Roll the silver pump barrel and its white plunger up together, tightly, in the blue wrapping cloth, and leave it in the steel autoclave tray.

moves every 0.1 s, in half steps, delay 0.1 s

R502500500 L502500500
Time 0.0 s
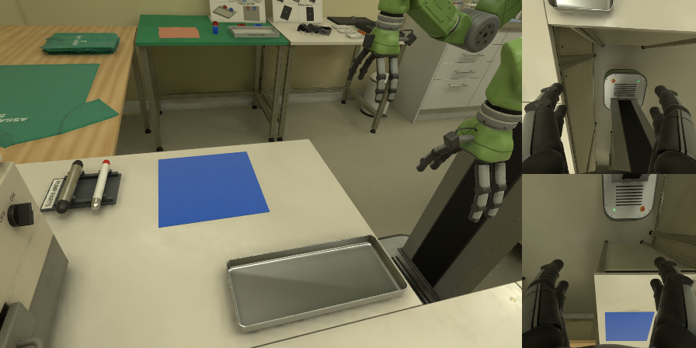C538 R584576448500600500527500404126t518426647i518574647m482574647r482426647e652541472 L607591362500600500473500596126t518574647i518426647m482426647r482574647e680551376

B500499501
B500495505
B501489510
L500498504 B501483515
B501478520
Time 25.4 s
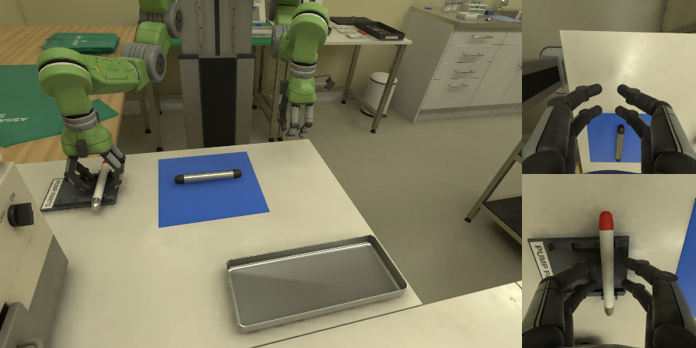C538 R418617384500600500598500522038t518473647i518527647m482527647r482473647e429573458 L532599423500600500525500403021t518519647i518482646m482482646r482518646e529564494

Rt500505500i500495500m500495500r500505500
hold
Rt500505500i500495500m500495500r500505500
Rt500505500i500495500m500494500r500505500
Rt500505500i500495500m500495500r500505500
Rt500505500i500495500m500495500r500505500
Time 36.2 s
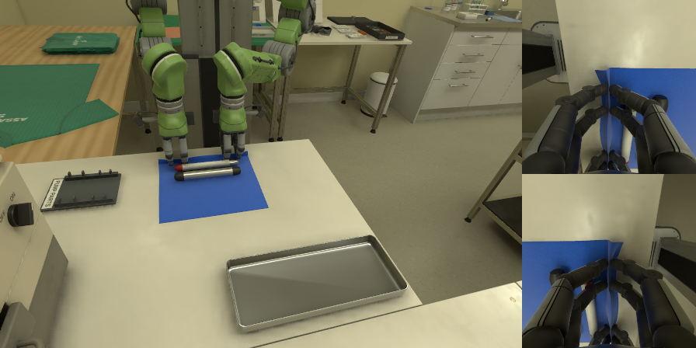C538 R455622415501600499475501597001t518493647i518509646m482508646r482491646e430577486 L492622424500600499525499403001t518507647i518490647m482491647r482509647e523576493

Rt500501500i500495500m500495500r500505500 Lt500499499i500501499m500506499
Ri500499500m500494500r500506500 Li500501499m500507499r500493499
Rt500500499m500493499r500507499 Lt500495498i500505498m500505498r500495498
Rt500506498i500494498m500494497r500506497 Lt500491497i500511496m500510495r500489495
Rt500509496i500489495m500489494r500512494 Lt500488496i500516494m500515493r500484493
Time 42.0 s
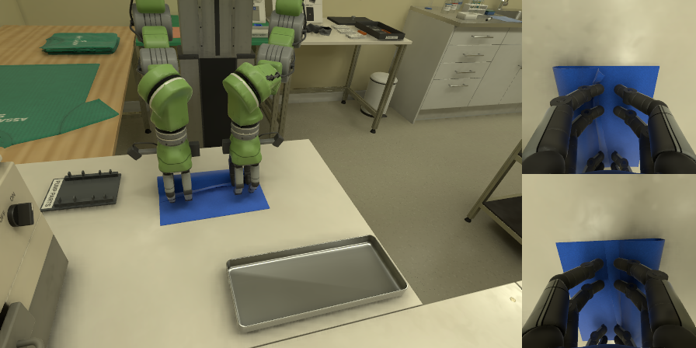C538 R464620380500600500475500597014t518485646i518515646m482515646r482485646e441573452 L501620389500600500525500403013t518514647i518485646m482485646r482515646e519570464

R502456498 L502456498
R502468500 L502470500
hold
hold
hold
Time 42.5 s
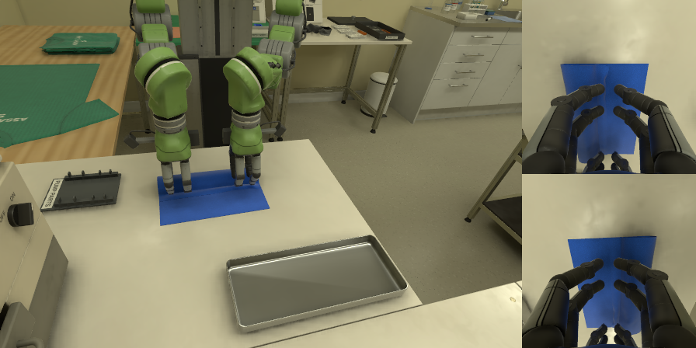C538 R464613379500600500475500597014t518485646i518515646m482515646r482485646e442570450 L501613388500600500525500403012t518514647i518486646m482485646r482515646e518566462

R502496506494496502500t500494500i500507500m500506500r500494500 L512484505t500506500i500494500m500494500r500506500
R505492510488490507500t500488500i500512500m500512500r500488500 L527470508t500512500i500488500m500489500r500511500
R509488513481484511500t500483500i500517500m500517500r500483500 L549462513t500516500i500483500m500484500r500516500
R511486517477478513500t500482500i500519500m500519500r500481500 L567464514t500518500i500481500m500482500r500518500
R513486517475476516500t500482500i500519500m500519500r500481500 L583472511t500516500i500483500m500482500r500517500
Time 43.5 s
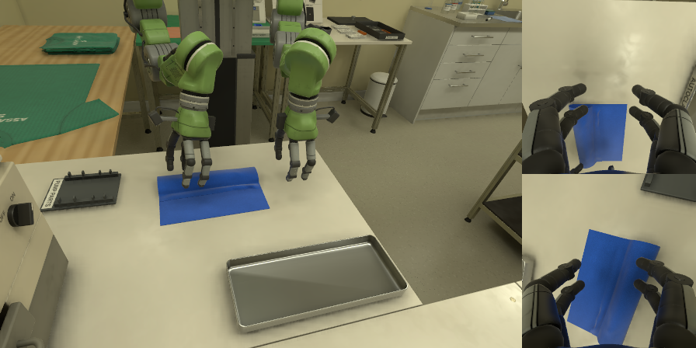C538 R468607383487593465444522580079t518452646i518547646m482547646r482453647e440575466 L531603391499600500525500403065t518541647i518459647m482460646r482540646e529561465

R509488517473474516500 L524496502
R509486515475474516500
R509488515475476514500
R509488515475476514500
R509488515475476516500
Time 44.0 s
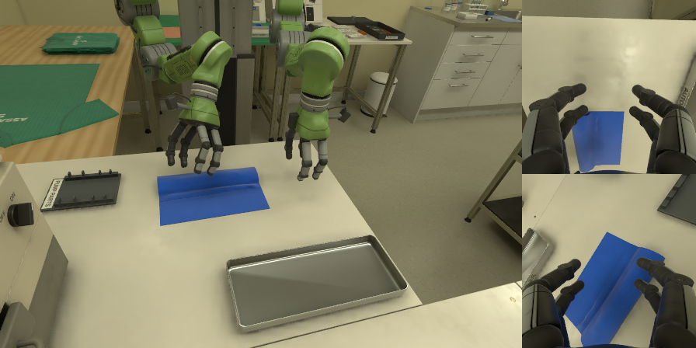C538 R471604387486580441424529558080t518452646i518548646m482547646r482452647e434579478 L535603391500600500525500403065t518541647i518459647m482460646r482541646e531560465

R509490515473474516500
R509496517473474516500
R509502517473474514500
R509508515473476514500
R507510516475476514500
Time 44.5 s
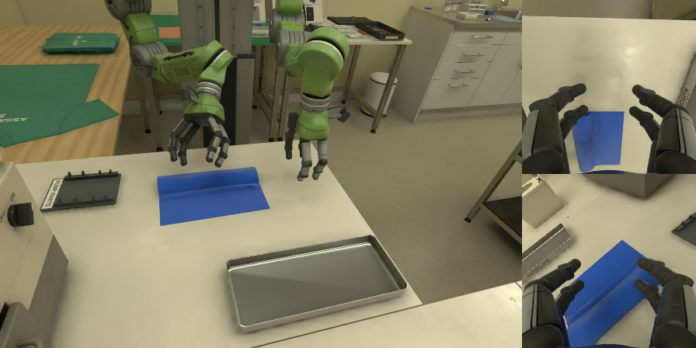C538 R474602390492562422409528532080t518452646i518548646m482547646r482452647e424582488 L535603391500600500525500403065t518541647i518459647m482460646r482541646e531560465

R507510516475474516500
R509510513473474516500
R509510515473474514500
R507510516473474514500
R507510514473474516500
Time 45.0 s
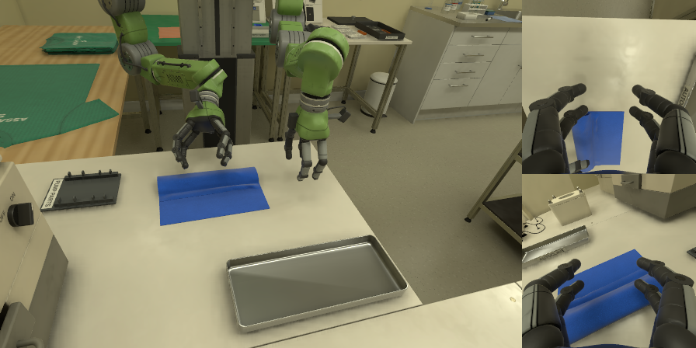C538 R476604393504541409402519504080t518452646i518548646m482548646r482452647e413583495 L535603391500600500525500403065t518541647i518459647m482460646r482541646e531560465

R507510514473476516500
R507510514475476514500
R507510514477476513500
R507508512481480511500
R505506510484486507500
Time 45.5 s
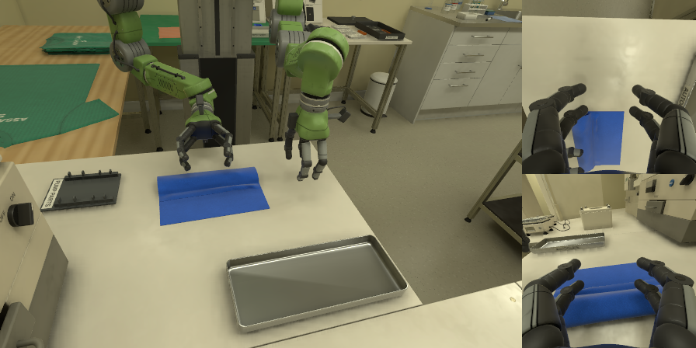C538 R479607396520522405402504480080t518452646i518548646m482548646r482452647e405583500 L535603391500600500525500403065t518541647i518459647m482460646r482541646e531560465

R502502506490492503500
hold
R500498502500500500500
hold
hold
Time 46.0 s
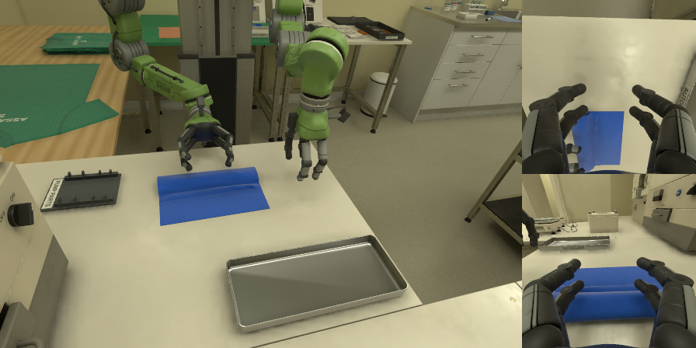C538 R479607396524517405403500475080t518452646i518548646m482548646r482452647e403583502 L535603391500600500525500403065t518541647i518459647m482460646r482541646e531560465

R502516498500496500500
R502532494500494500500
R503532488
R507522482
R508514471
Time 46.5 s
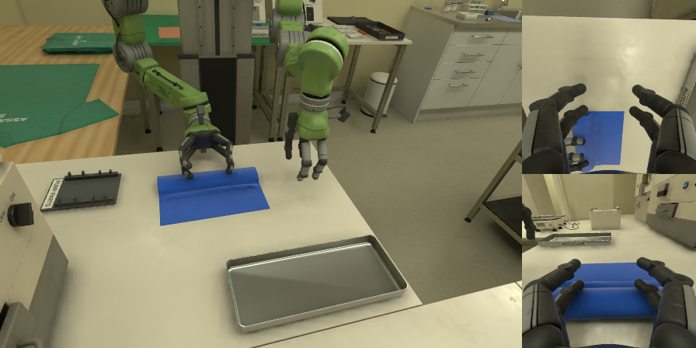C538 R480613394527517405404500473080t518452646i518548646m482548646r482452647e405584503 L535603391500600500525500403065t518541647i518459647m482460646r482541646e531560465

R512506463
R511506459
R511508457
R511508457
R511508457
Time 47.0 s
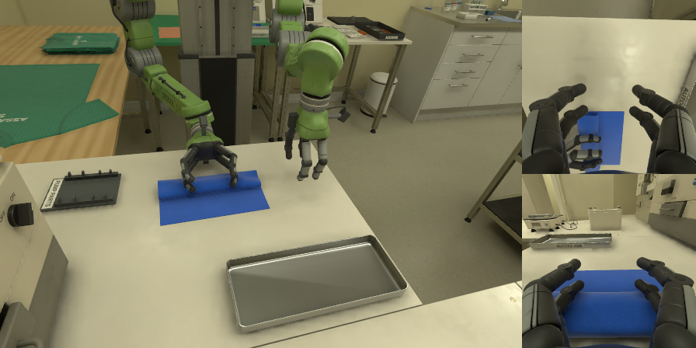C538 R483614383527517405404500473080t518452646i518548646m482548646r482452647e414588499 L535603391500600500525500403065t518541647i518459647m482460646r482541646e531560465

R511508457m500500501
R511508457
R511510457
R511512459
R511512459
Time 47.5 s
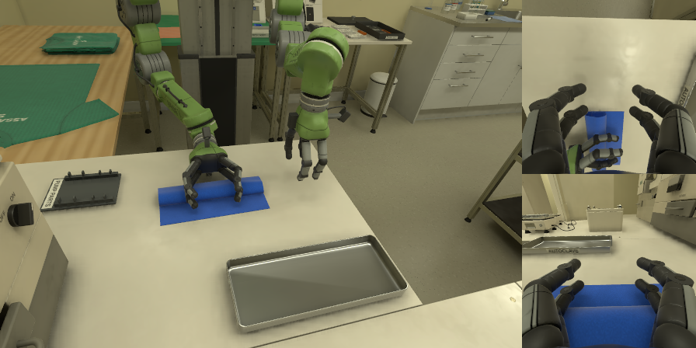C538 R487614372527517405404500473080t518452646i518548646m482549647r482452647e423589492 L535603391500600500525500403065t518541647i518459647m482460646r482541646e531560465

R509510459m500499500
R508504463
R506492472
R501470492
R493452516 L500498502
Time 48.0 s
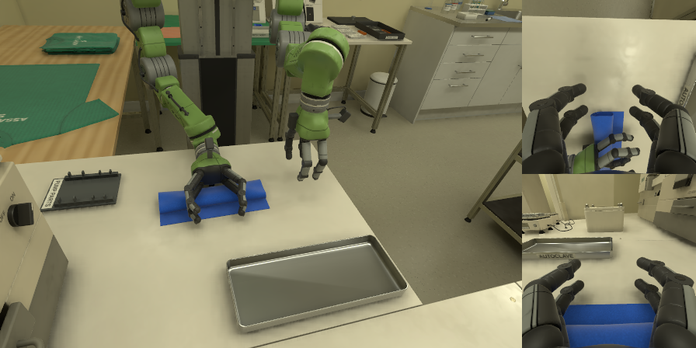C538 R489614362527518405404500473080t518452646i518548646m482548647r482452647e429590484 L535603391500600500525500403065t518541647i518459647m482460646r482541646e531560465

R483458553
R475476578
R475488576
R482496557
R490498531
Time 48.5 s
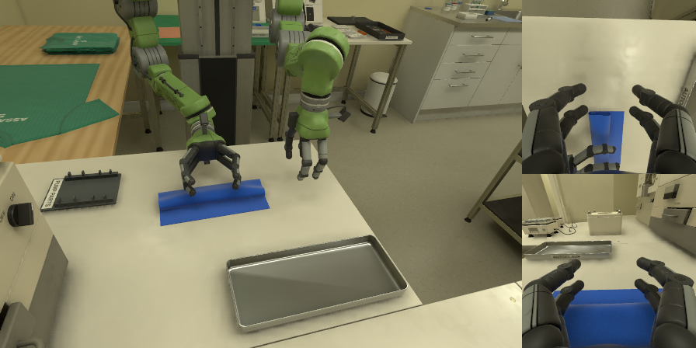C538 R484607377527518405404500473080t518452646i518548646m482548647r482452647e421586495 L535603391500600500525500403065t518541647i518459647m482460646r482541646e531560465

hold
hold
hold
hold
hold
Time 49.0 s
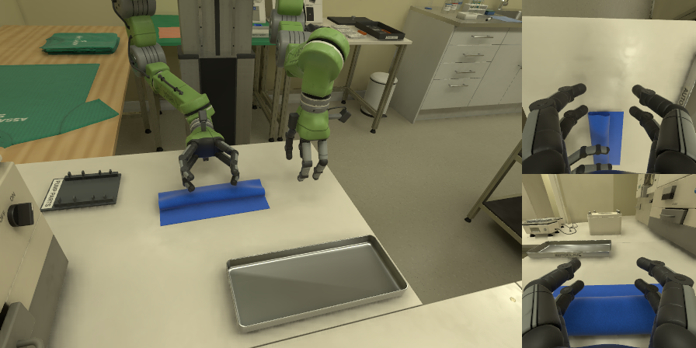C538 R484607379527517405404500473080t518452646i518548646m482548647r482452647e418585497 L535603391500600500525500403065t518541647i518459647m482460646r482541646e531560465

hold
R502500502
hold
hold
hold
R498514504
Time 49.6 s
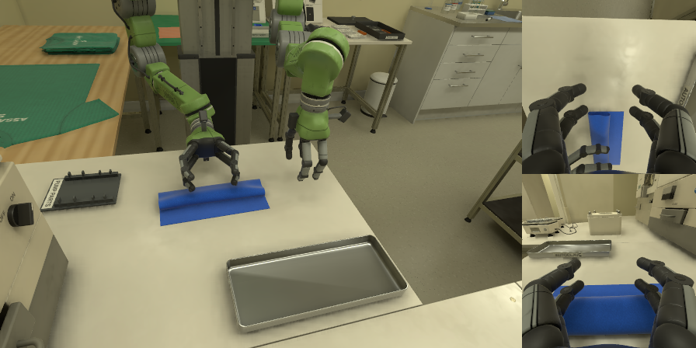C538 R484607379527517405404500473080t518452646i518548646m482548647r482452647e418585497 L535603391500600500525500403065t518541647i518459647m482460646r482541646e531560465

R500528504
R502530494
R505522482
R508512469
R512508463
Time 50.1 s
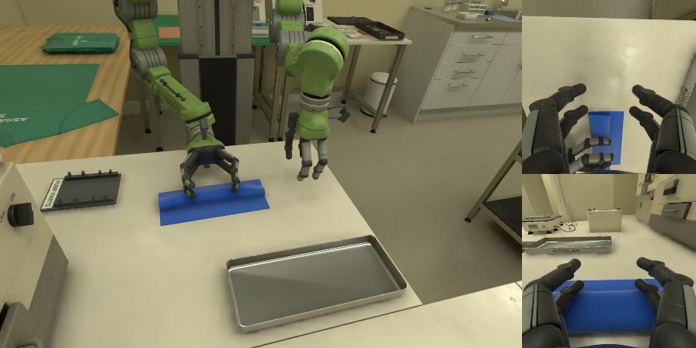C538 R484613377527517405404500473080t518452646i518548646m482548647r482452647e420588496 L535603391500600500525500403065t518541647i518459647m482460646r482541646e531560465

R514506461
R513506459m500500499
R511506457
R511506457
R511506459
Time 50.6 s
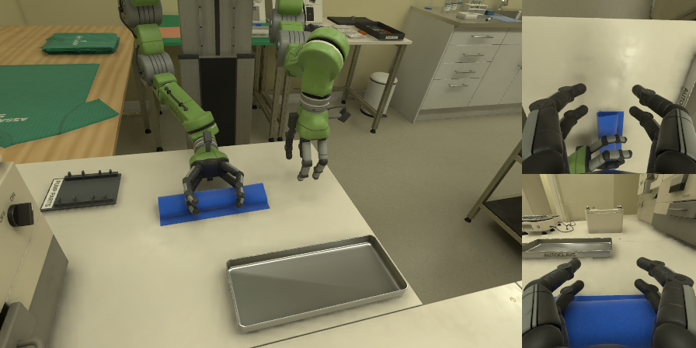C538 R488614366527517405404500473080t518452646i518548646m482548646r482452647e427589487 L535603391500600500525500403065t518541647i518459647m482460646r482541646e531560465

R511506459
R511506459
R511506459
R511506459
R511508459m500499501
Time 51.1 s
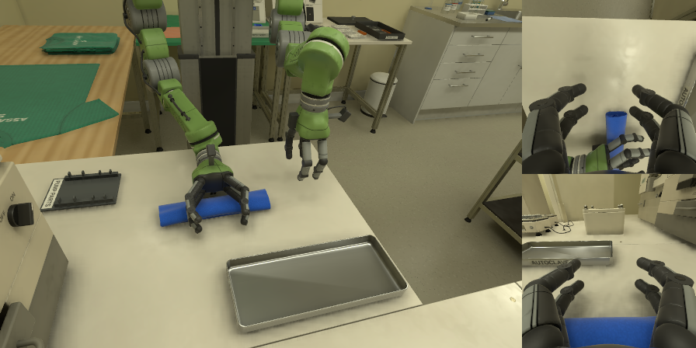C538 R491615354527517405404500473080t518452646i518548646m482548646r482452647e434589478 L535603391500600500525500403065t518541647i518459647m482460646r482541646e531560465

R510502461
R508490469
R501470492
R491450519
R479454553
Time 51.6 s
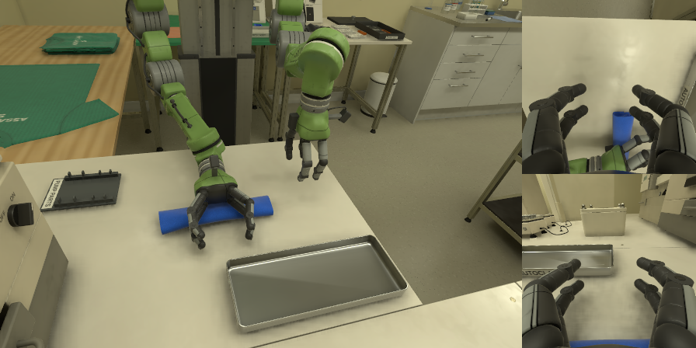C538 R494613346527518405404500473080t518452646i518548646m482548647r482452647e438588471 L536603391500600500525500403065t518541647i518459647m482460646r482541646e531560465

R469468580 L496498502
R462480597 L480498493
R460484601498502500500m500501500 L461498482500498500500
R460486601 L438500468
R458486601 L419500459
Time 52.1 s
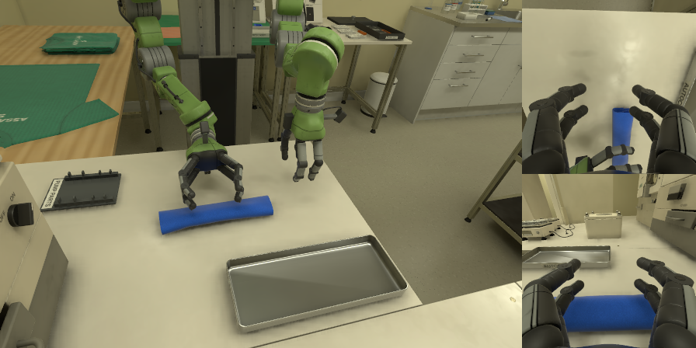C538 R486605366527518405404500473080t518452646i518548646m482548647r482452647e426584489 L531603389500600500525500403065t518541647i518459647m482459646r482541646e529560463

R458486599498502498500 L409498456498498500500
R462488595498504500500 L405498454
R469488580 L405498454
R478490558 L407498454498498502500
R490496531 L411498453
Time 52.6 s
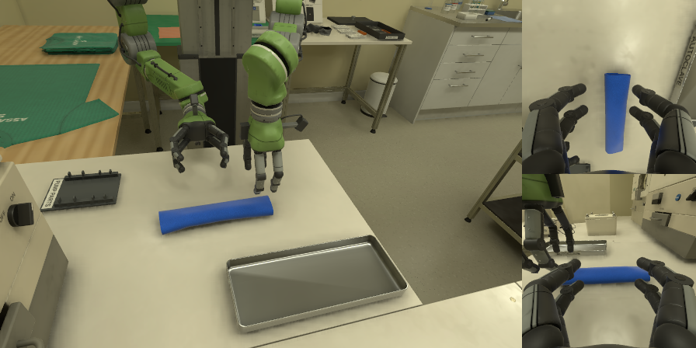C538 R476602391525518405403500475080t518452646i518548646m482548647r482452647e408578505 L508603377500600501526501404066t518541647i518459647m482459646r482541646e520558451

L415498457498498500500
L432498466
L452498477
R500498504 L475498490
hold
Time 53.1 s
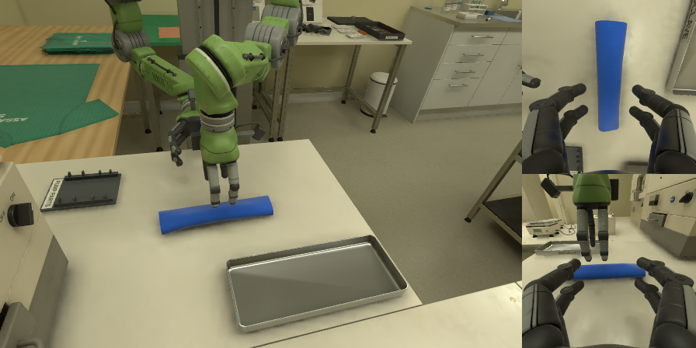C538 R475602394525517405403500475080t518452646i518548646m482548647r482452647e404577507 L488603367501600501528501404066t518541647i518459647m482459646r482541646e509552440

hold
hold
hold
hold
R502500502
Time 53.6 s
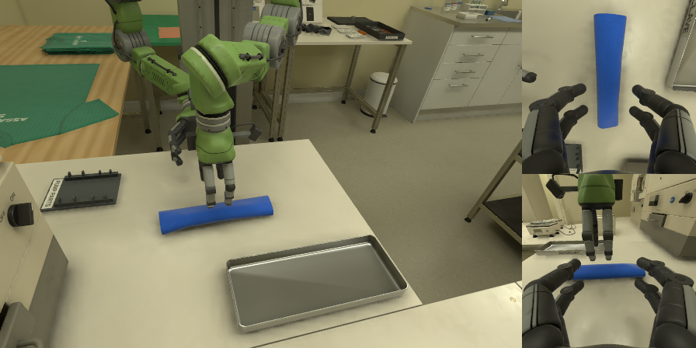C538 R474602394525517405403500475080t518452646i518548646m482548647r482452647e404577507 L487603367500600500528500404066t518541647i518459647m482459646r482541646e509552440

hold
R502498502
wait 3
L502514504t500499500i500501500m500501500r500499500
L504532506
L506550508
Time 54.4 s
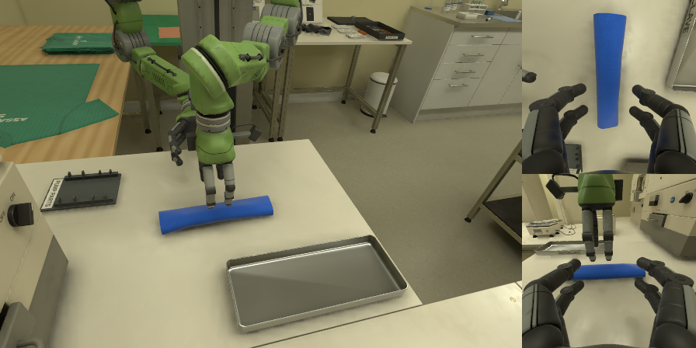C538 R475602394525517405403500475080t518452646i518548646m482548647r482452647e405577507 L487604367500600500528500404065t518541647i518459647m482459646r482541646e509552440

L504558506
L504558504
L502548502
L500536502
L500526502
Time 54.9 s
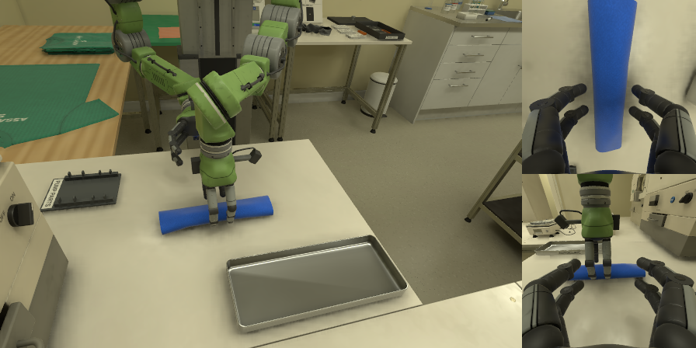C538 R475602394525517405403500475080t518452646i518548646m482548647r482452647e405577507 L488618367501600501528500404064t518540647i518460647m482460646r482540646e510559441

L500514504
hold
L502500504
hold
L502500502t500497500i500503500m500503500r500497500
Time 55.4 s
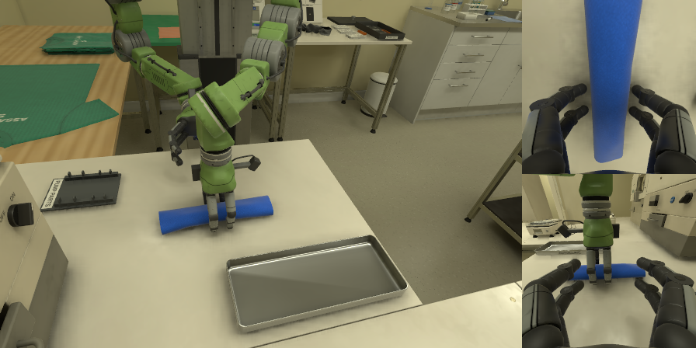C538 R475602394525517405403500475080t518452646i518548646m482548647r482452647e405577507 L488622367500600500528500404064t518540647i518460647m482460646r482540646e510560441

Lt500492500i500508500m500508500r500492500
Lt500488500i500512500m500512500r500488500
Lt500488500i500512500m500512500r500488500
Lt500488500i500512500m500512500r500488500
Lt500494500i500511500m500511500r500489500
Lt500493499i500506500m500505500r500495500
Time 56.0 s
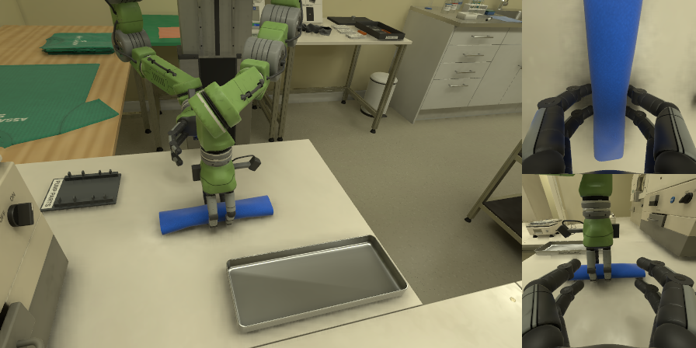C538 R475602394525517405403500475080t518452646i518548646m482548647r482452647e405577507 L488622367500600500528500404041t518528647i518470647m482471647r482529647e510560441

Lt500498499i500502499m500501499r500494499
Lt500495498i500505498m500504498
Lt500491497i500511497m500510497r500490497
Lt500488497i500516496m500515496r500486496
L500494504
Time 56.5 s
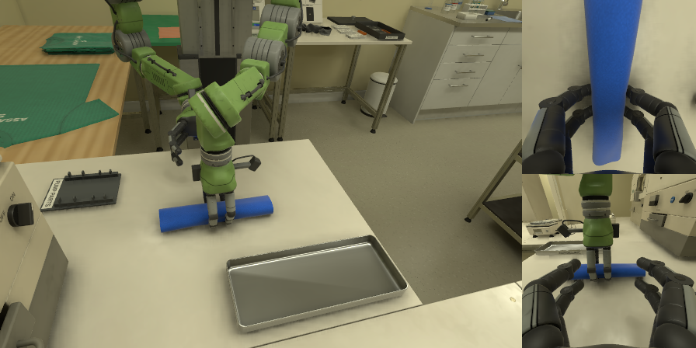C538 R475602394525517405403500475080t518452646i518548646m482548647r482452647e405577507 L488622367500600500528500404037t518525647i518472647m482473646r482526647e510560441

L500484504
L500474500t500494498i500508498m500509498r500491498
L502470500t500494498i500508498
L502456502m500509498
L504440502t500502501i500498501m500498501r500501501
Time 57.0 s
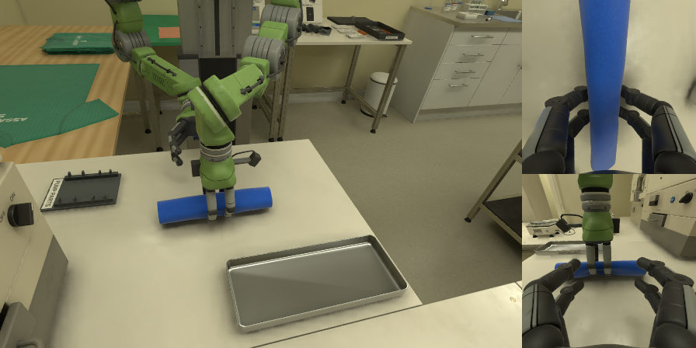C538 R475602394525517405403500475080t518452646i518548646m482548647r482452647e405577507 L488618367500600500528500404020t518518645i518482645m482481645r482518645e510559441

L514436493498500500500t500498500i500503500m500504500r500496500
L527442482494500498500t500494498i500509497m500509497r500491497
L546462463490500497500i500511497m500511497r500489497
L563482448488500497500t500496499i500506498m500507498r500493498
L570494441486502497500
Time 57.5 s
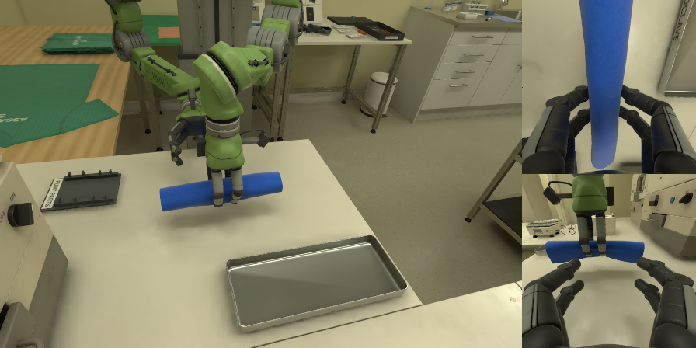C538 R475602394525517405403500475080t518452646i518548646m482548647r482452647e405577507 L493605363501600496528495404019t518517645i518482645m482481646r482518646e512554439

L574496441484502495500r500495498
L573498443482500495500t500497499i500505499m500505498
L573498443482500495500t500498499i500503499m500504499r500497499
L573498443482502495500t500499500i500502500m500503500
L572496441482502495500m500502500r500498500
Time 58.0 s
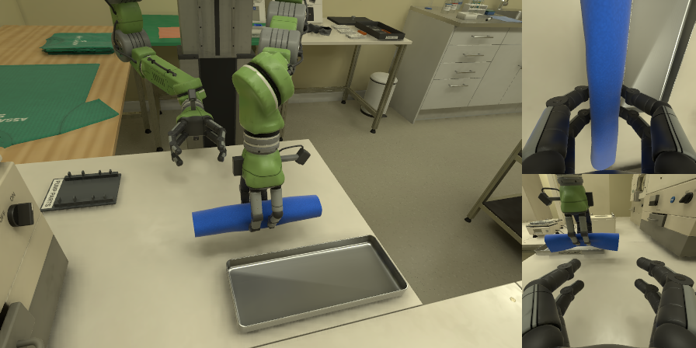C538 R475602394525517405403500475080t518452646i518548646m482548647r482452647e404577507 L512605346505598483526482405020t518517646i518481646m482481646r482518646e519552433

L572498441482500495500
L570498441482500495500t500499500i500501500m500502499r500499500
L568498442482502495500m500501500
L567496444482502495500
L555496456486500497500r500499500
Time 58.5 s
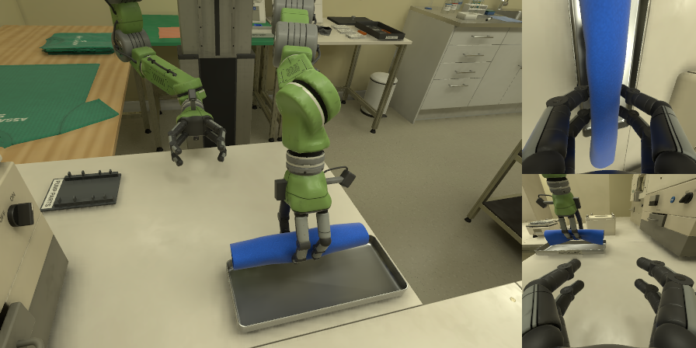C538 R475602394525517405403500475080t518452646i518548646m482548647r482452647e404577507 L531605329509594468524467409022t518518646i518480647m482480647r482518646e527546427

L540498469488500499500
L523496483
hold
hold
hold
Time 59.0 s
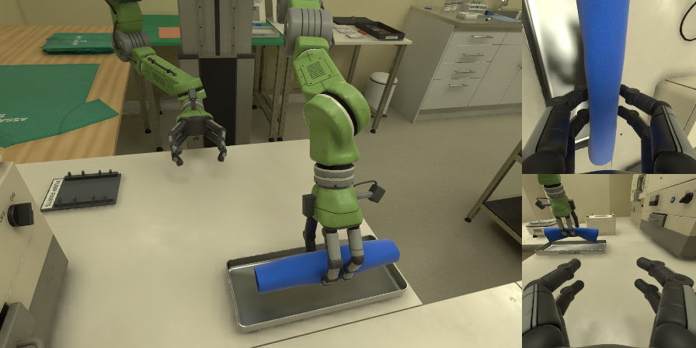C538 R475602394525517405403500475080t518452646i518548646m482548647r482452647e404577507 L540605321510592461523460411022t518518646i518480647m482479647r482519647e531539423

hold
hold
hold
L500496506
hold
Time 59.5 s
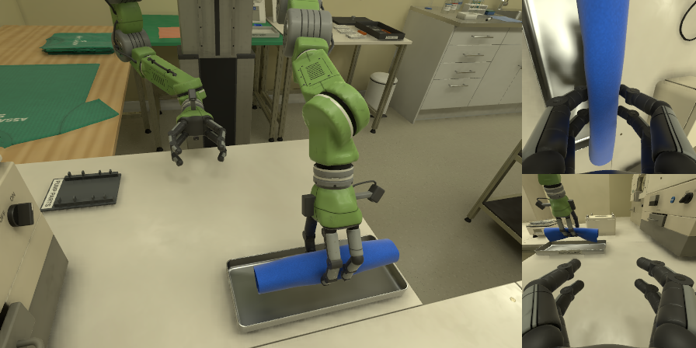C538 R475602394525517405403500475080t518452646i518548646m482548647r482452647e404577507 L540605321510592461523460411022t518518646i518480647m482479647r482519647e531539423

hold
hold
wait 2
Le500490496
hold
hold
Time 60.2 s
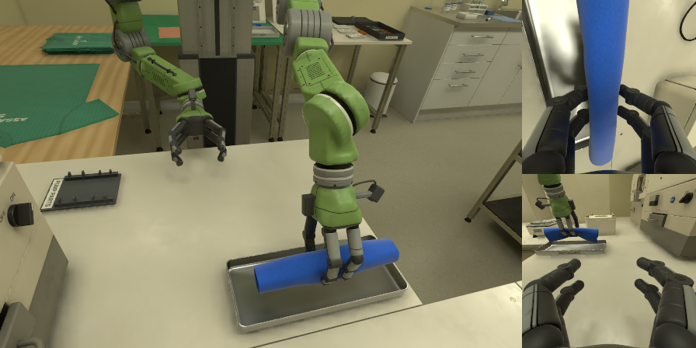C538 R475602394525517405403500475080t518452646i518548646m482548647r482452647e404577507 L540605321510592461523460411022t518518646i518480647m482479647r482519647e531539423

hold
L500514502
L500530500e499452484
L498536504e499470490
L497532510e498502500
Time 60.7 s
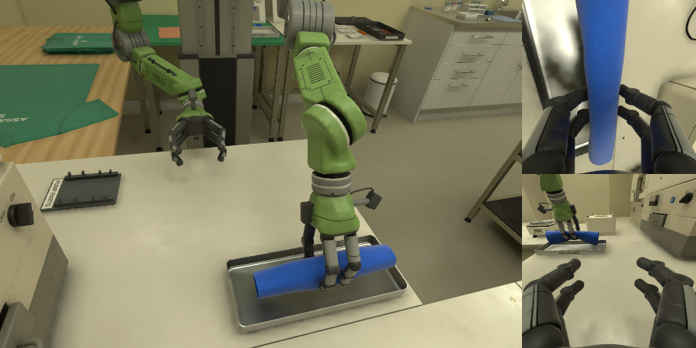C538 R475602394525517405403500475080t518452646i518548646m482548647r482452647e404577507 L540609321510592461523460411022t518518646i518480647m482479647r482519647e531535421

L495532516e498512500
L497524516500500500500e498510500
L497524516502500500500e499528508
L497520516e499548512
L499510512e499538510
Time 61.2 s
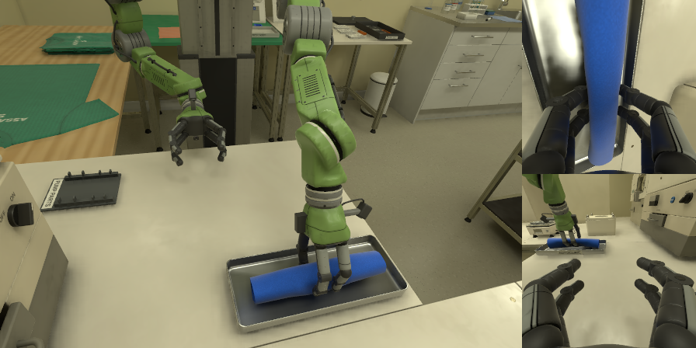C538 R475602394525517405403500475080t518452646i518548646m482548647r482452647e404577507 L539618324510592462523461411022t518518646i518480647m482479647r482519647e530537422

Le500514504
L500498506e500502498
L500496504e500498496
Le500496496
Le502498496
hold
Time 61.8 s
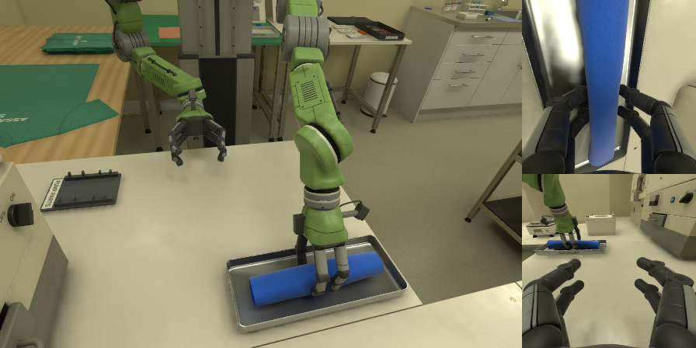C538 R475602394525517405403500475080t518452646i518548646m482548647r482452647e404577507 L539619325510592462523461411022t518518646i518480647m482479647r482519647e530542424

hold
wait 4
L501496508502500500500t500499500i500501500m500502499r500499500
L499494510502500502500t500504500i500497500m500498499r500504500
L499494510502500502500t500512500i500490500m500491499r500511500
L499494510t500516500i500486500m500487500r500515500
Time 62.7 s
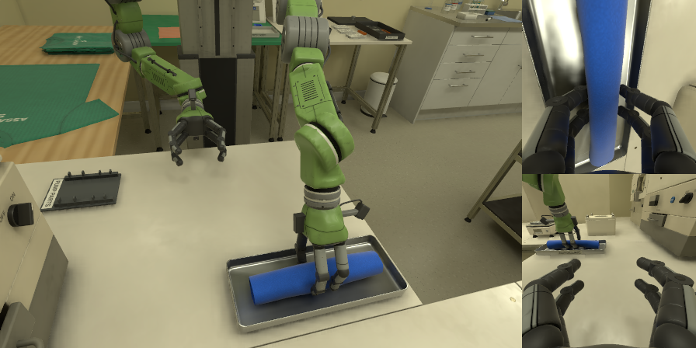C538 R475602394525517405403500475080t518452646i518548646m482548647r482452647e404577507 L538619325510592463523462411023t518519647i518479647m482479647r482519647e530543424

L499494508502500500500i500487500m500487500r500513500
L499498510504500500500t500507500m500492500
Li500497500m500497500
L501498508
hold
